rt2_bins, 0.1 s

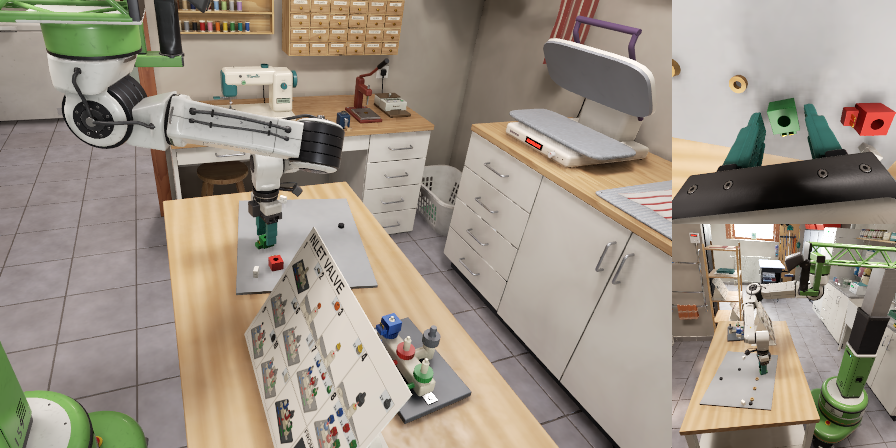R 638 209 41, 0 0 -100, 29 -96 0, 48. Base. Camera 466 -865 769, 28 80 -53, 95 -29 7

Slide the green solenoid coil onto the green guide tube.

0 128 128 126 128 128 128 125 128 128 128
